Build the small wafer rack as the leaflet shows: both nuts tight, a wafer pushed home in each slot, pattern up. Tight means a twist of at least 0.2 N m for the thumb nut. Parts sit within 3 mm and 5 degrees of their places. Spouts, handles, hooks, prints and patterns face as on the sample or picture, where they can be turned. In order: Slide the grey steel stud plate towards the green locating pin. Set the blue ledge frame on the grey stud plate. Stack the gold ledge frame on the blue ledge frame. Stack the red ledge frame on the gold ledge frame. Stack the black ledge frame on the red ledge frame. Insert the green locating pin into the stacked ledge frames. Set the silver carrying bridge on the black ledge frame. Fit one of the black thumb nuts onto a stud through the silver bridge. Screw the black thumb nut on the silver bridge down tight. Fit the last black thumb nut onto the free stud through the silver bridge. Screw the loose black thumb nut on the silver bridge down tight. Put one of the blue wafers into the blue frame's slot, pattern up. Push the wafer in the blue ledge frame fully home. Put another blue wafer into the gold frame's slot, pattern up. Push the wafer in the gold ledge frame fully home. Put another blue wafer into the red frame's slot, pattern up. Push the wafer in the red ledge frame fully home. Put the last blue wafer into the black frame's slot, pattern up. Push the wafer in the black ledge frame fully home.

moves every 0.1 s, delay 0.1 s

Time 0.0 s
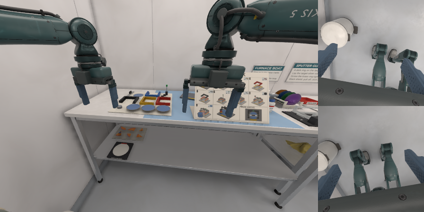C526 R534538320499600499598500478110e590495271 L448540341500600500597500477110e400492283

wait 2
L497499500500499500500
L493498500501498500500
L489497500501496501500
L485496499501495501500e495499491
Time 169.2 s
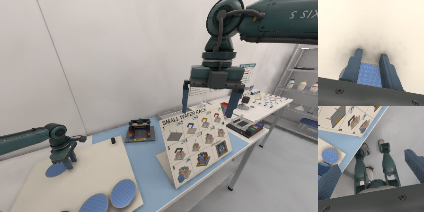C526 R534539320499600499598500478110e590494271 L389627345500600501518501402030e372548275

hold
L500501500
hold
L500501500
L500502500
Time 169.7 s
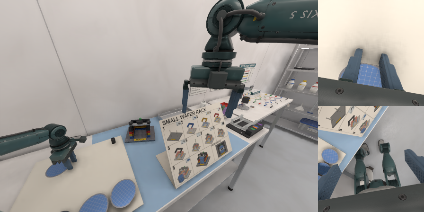C526 R534539320499600499598500478110e590494271 L389627345500600501518501402030e372548275

L498502500
L496502499
L493502498500501500500
L490502497500503500500
L488502496500504501500
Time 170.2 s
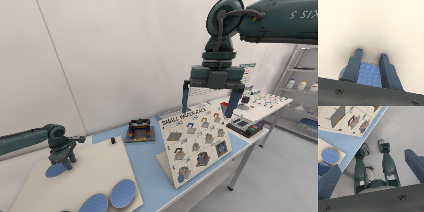C526 R534539320499600499598500478110e590494271 L387627344501600501516501401030e372548274

L487502495500505501500
L489502496500506500500
L488502496500506500500
L489501496500505500500
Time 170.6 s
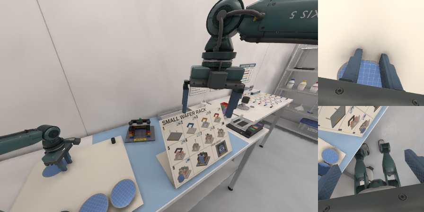C526 R534539320499600499598500478110e590494271 L382627343500600501509501400030e371547273

L489501496500505500500
L488502497500506500500
L489502497500506500500
L488501497500505500500
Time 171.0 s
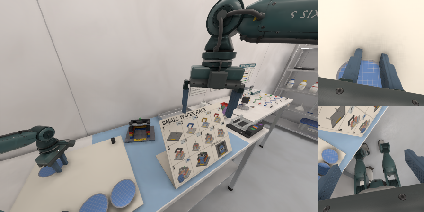C526 R534539320499600499598500478110e590494271 L377627341500600501500501400030e370547271

L488501497500505500500
L488502498500506500500
L489502498500506500500
L489502498500505500500
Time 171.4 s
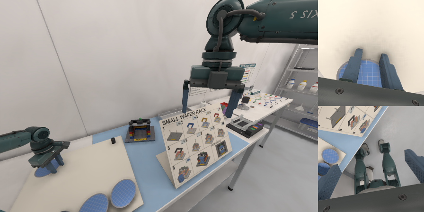C526 R534539320499600499598500478110e590494271 L372627340500600501492501400030e370546270

L488502498500505500500
L487501499500505501500
L487502499500505501500
L489501499500506500500
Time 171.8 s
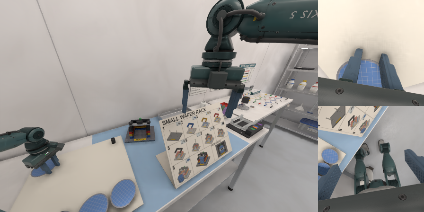C526 R534539320499600499598500478110e590494271 L368627339500600501484501401030e370546269

L488501499500506500500
L489501500500505500500
L489501500500505500500
L489501501500505500500
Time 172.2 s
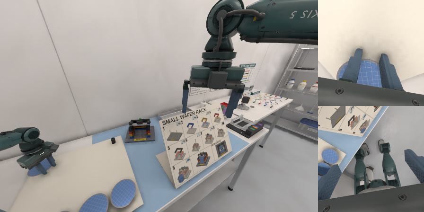C526 R534539320499600499598500478110e590494271 L363627339500600501477501403030e370546269

L489501501500505500500
L489502501500505500500
L490502500500505500500
L491502500500504500500
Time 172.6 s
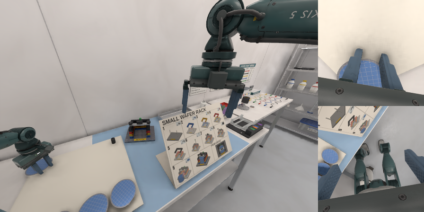C526 R534539320499600499598500478110e590494271 L358627339500600500469500405030e370547270

L492501501500503500500
L496502501500502500500
hold
L500502500
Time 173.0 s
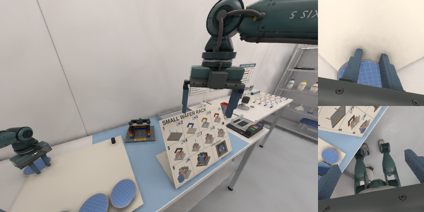C526 R534539320499600499598500478110e590494271 L356627340500600501466500406030e370547271

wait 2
L501495500500500500540
L500488500500498500540
L489484503501491498540
L475484508500483496540
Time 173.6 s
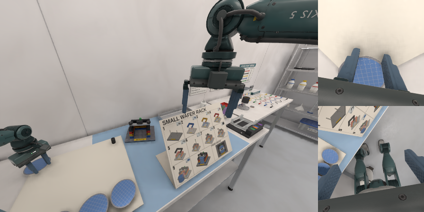C526 R534539320499600499598500478110e590494271 L354623340501600501471501404048e370546270

L465485512500478496540
L463488512499477496540
L473498507499483497539
L487508504500491499500
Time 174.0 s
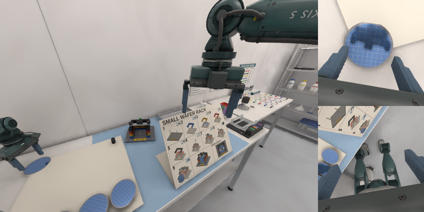C526 R534539320499600499598500478110e590494271 L340619344507600501501501400084e375550281

L494508502500496500500
hold
hold
hold
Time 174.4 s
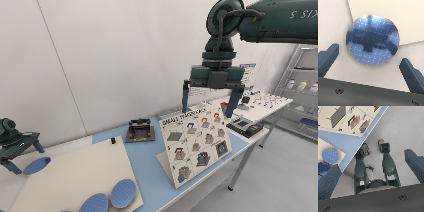C526 R534539320499600499598500478110e590494271 L339621345507600501505501400105e376551283

L500508500
L500516500
L500518500
L500514500
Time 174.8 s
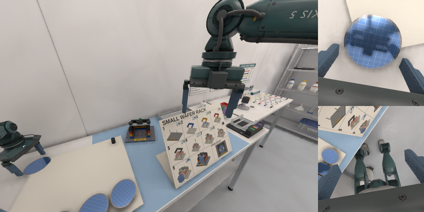C526 R534539320499600499598500478110e590494271 L339626345507600501505501400105e377553284

L500508500
hold
hold
hold
L500500500500500501497
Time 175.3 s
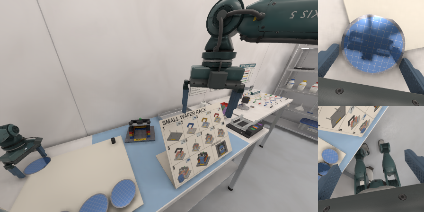C526 R534539320499600499598500478110e590494271 L339628345507600501505501400105e377554285

hold
L500499500500500500497
hold
L500500500500500500497
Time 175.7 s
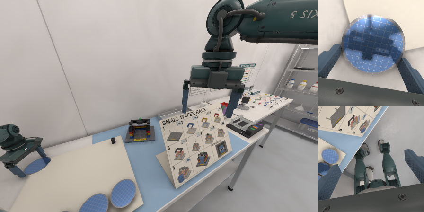C526 R534539320499600499598500478110e590494271 L339628345506600501505501400098e377554285

hold
L500501500500500500497
L500501500500500500497
L500493500500500500497
L501479500
L513474503500496500497
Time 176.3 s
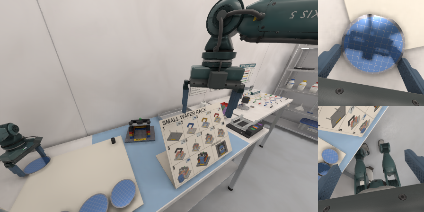C526 R534539320500600499598500478110e590494270 L339624345506600501505501400098e376552283

L534481507500488500500
L550490511500483500500
L558495513500480501500
L561498513499478501500
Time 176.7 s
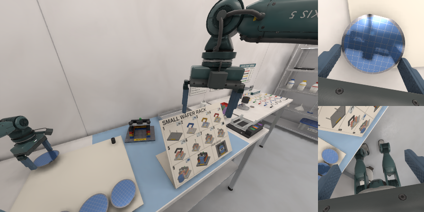C526 R534539320500600499598500478110e590494271 L358618349505600503527501404098e372548276

L563499513500477500500
L563499514500478499500
L562500514500478499500e505501514
L562500514500478500500e508501518
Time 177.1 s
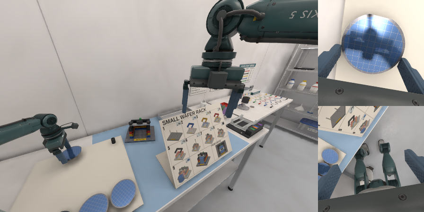C526 R534539320500600499598500478110e590494271 L385618354504600504557501418098e374549279

L563499514500478500500
L562499513500478500500
L562499513501477500500
L562499513501477499500
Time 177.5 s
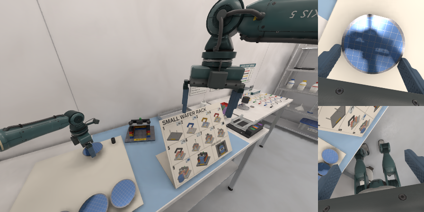C526 R534538320500600499598500478110e590494271 L409618359502600505578502437098e378550287

L562499513501478499500
L561499514501478499500e527504532
L562499514501478499500e532502534
L562499514501478499500
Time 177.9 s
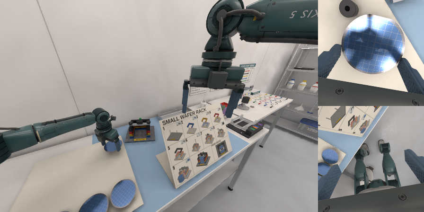C526 R534539320500600499598500478110e590494271 L440617366501600508595501470098e392553304

L562499513501478499500
L560500513501479499500
L553503512502481499500
L541509508501485499500
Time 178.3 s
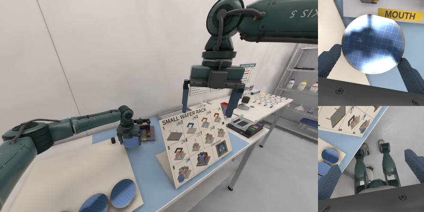C526 R534538320500600499598500478110e590494271 L465617371499600509600500501098e410556316

L522518505501492499500
L507520502
L500513500
L500503500500500500500
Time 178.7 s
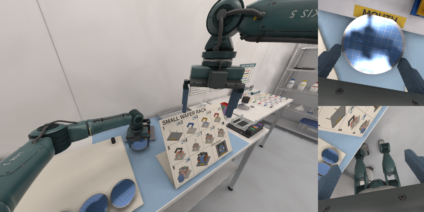C526 R534538320500600499598500478110e590494271 L471624372500600510600500508098e415559318

hold
hold
L499500510
L497501520
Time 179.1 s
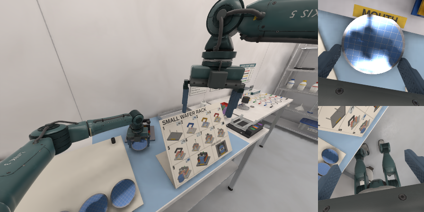C526 R534538320499600499598500478110e590494271 L471624372499600509600500508098e416559318

L498501524
L498500523
L498500520500500500500e516496506
L498500517
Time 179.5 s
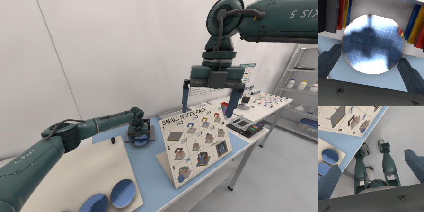C526 R534538320500600499598500478110e590494271 L470624382499600509600500508098e422560320

L499500515
L499501513
L499501508
L500500503
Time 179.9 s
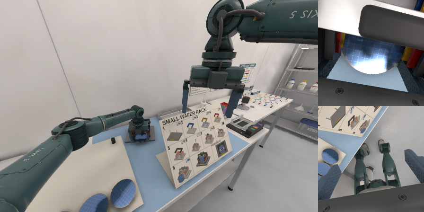C526 R534539320500600499598500478110e590494271 L470625388499600509600500508098e428559322

hold
hold
L500500500500500500507
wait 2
L500500500
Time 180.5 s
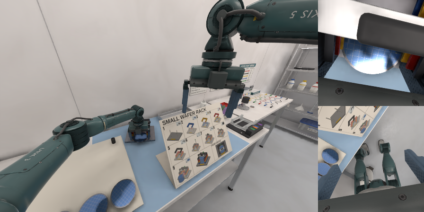C526 R534539320499600499598500478110e590494271 L470625389499600509600500508105e429559322

L500500493
L500500481499500500500
L493501473
L482500471
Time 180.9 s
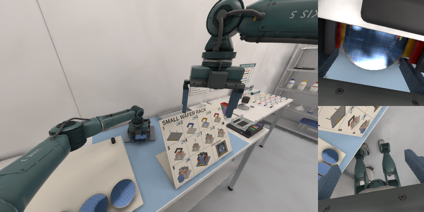C526 R534539320499600499598500478110e590494271 L469625383499600508600500508105e422559320

L473500476
L471500485
L477500497
L486500508
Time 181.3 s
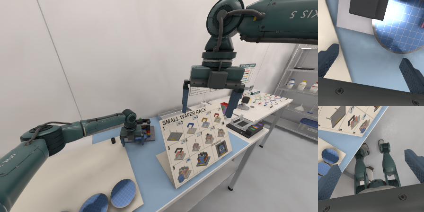C526 R534539320499600499598500478110e590494271 L458625375499600508600500508105e409559315

L494500515
L498500519
L498500520500500500500
L498500517e513498506
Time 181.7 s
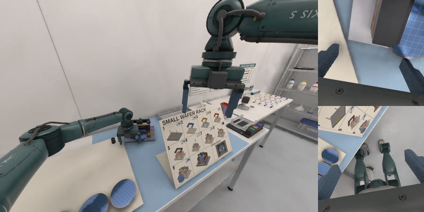C526 R534539320499600499598500478110e590494271 L456625381500600507600500508105e414559317

L498500514e511495506
L499500511e509498504
L499500508
hold
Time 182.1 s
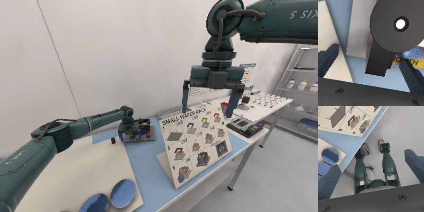C526 R534539320500600499598500478110e590494271 L455625386500600507600500507105e417558319

hold
L500500501
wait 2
L501497490
L501492480500500500500
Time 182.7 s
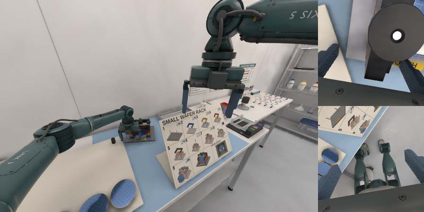C526 R534539320499600499598500478110e590494271 L455625387499600507600500508105e416558319

L497478478
L491467478
L482477468
L473495456e456494471
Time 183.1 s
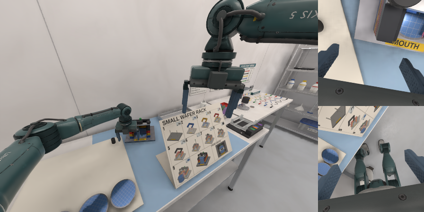C526 R534539320499600499598500478110e590494271 L453615377500600508600500507105e403555313

L468505449e454494465
L468506448
L468505448
L468505448
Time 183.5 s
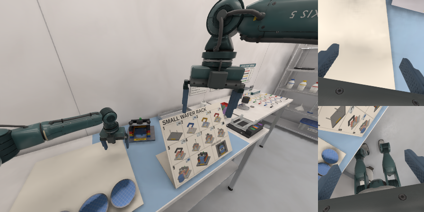C526 R534538320499600499598500478110e590494271 L441615358500600508600500507105e389552301

L468506448
L469506450
L475504459
L482503470
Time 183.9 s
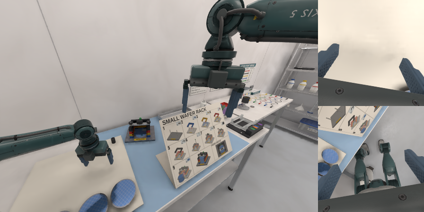C526 R534538320499600499598500478110e590494271 L427617336500600508600500507105e374549281

L491502484
hold
hold
hold
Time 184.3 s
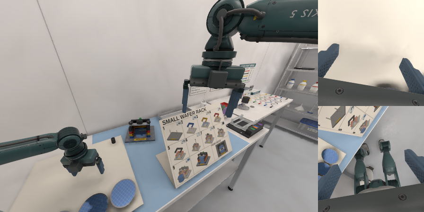C526 R534538320499600499598500478110e590494271 L422618328500600508600500507105e371547272

hold
B502496505
B504490512
B508483521
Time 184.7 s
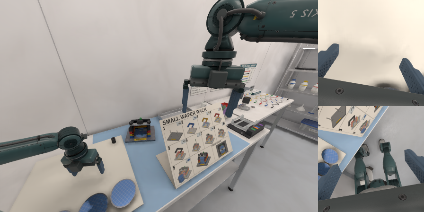C526 R534538320500600499598500478110e590494271 L422618328500600507600500507105e371547272

B511476528
B513471534
B514469538
B515468540
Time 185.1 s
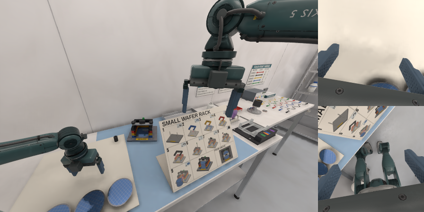C526 R534538320500600499598500478110e588494269 L422618328500600507600500507105e370547274

B515468539
B514470536
B513474532
B510479526
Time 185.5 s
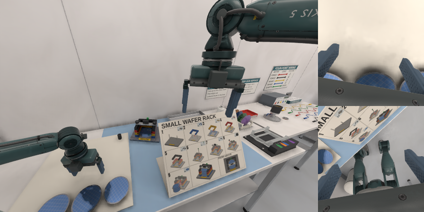C526 R534538320499600499598500478110e588494269 L422618328499600507600500507105e370547274

B507485519
B503492510
hold
hold
